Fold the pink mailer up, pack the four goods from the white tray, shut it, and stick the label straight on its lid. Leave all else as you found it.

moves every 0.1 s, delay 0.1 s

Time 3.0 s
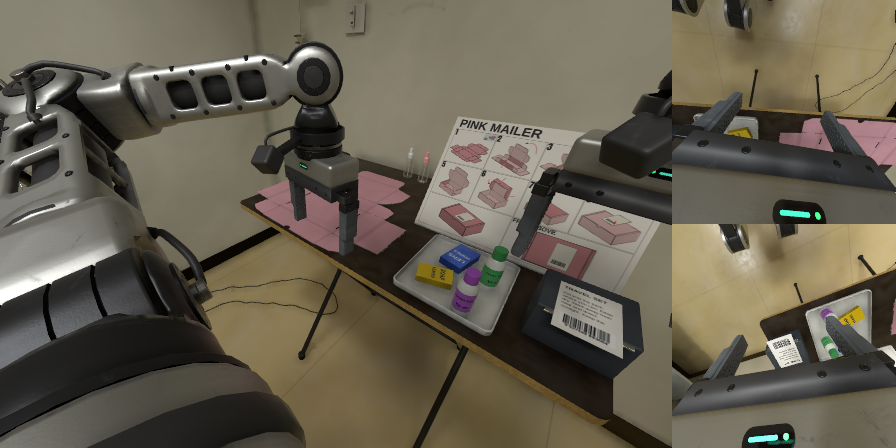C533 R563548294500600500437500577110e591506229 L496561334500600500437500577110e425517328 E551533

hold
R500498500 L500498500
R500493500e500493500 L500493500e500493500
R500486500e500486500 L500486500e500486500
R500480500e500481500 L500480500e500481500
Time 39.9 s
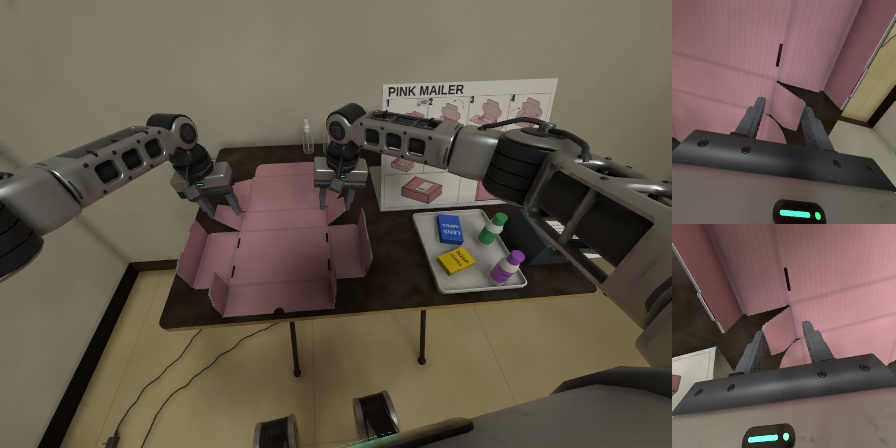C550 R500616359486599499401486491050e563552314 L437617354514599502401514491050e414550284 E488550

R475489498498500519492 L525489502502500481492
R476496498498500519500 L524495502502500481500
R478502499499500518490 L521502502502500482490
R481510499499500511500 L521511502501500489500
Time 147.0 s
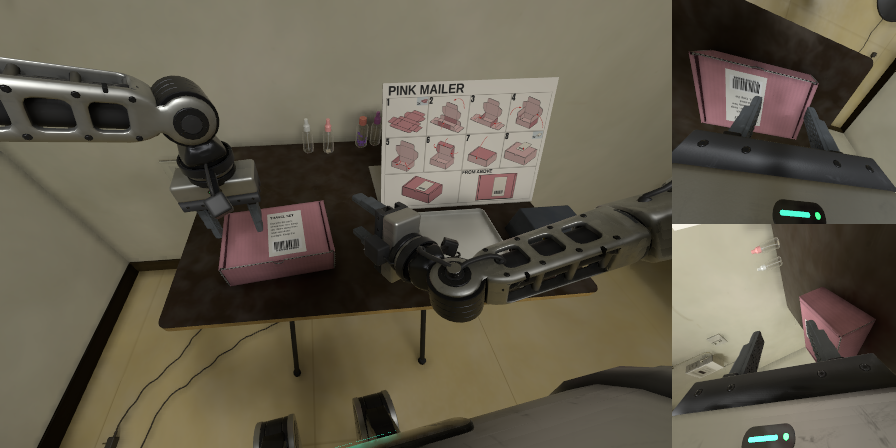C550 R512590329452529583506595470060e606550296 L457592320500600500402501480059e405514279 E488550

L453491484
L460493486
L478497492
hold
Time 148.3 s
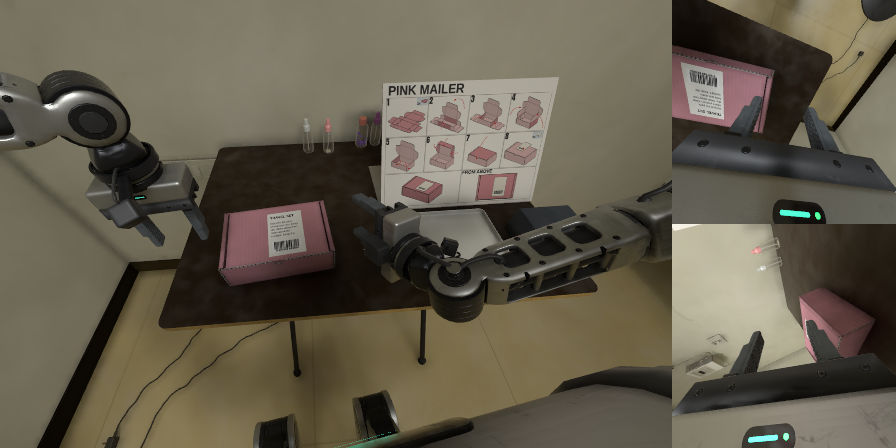C550 R512590329452529583506595470060e605550295 L438588314500600500402500480059e390512264 E488550

done
